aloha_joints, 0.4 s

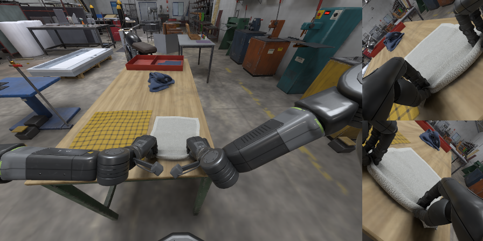R joints 124 23 -129 133 -149 68 -60, 448 -44 823, 23 6 -97, 94 22 24, 1, tips 16 36 125, 22 52 126, 8 53 127, -13 47 122, -28 49 109. L joints 97 50 -102 137 26 -73 87, 456 111 825, 24 -7 -97, -94 23 -25, 0, tips 16 -37 125, 22 -51 126, 4 -51 126, -13 -48 121, -28 -49 109. Torso joints 180. Base. Camera 166 0 1268, 74 -1 -67, -1 -100 0
[1.691, 0.866, -1.781, 2.389, 0.459, -1.265, 1.523, 0.00, 0.016, -0.037, 0.125, 0.022, -0.051, 0.126, 0.004, -0.051, 0.126, -0.013, -0.048, 0.121, -0.028, -0.049, 0.109, 2.158, 0.404, -2.248, 2.328, -2.608, 1.193, -1.054, 0.01, 0.016, 0.036, 0.125, 0.022, 0.052, 0.126, 0.008, 0.053, 0.127, -0.013, 0.047, 0.122, -0.028, 0.049, 0.109, 0.180, 0.000, 0.000, 0.000]

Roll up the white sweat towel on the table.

[1.809, 0.843, -1.713, 2.248, 0.934, -1.203, 1.344, 0.00, 0.021, -0.080, 0.100, 0.018, -0.025, 0.112, 0.005, -0.039, 0.118, -0.013, -0.047, 0.121, -0.028, -0.050, 0.109, 2.277, 0.443, -2.220, 2.193, -2.167, 0.914, -1.330, 0.00, 0.021, 0.082, 0.099, 0.018, 0.025, 0.112, 0.005, 0.038, 0.118, -0.013, 0.048, 0.122, -0.028, 0.049, 0.109, 0.180, 0.000, 0.000, 0.000]
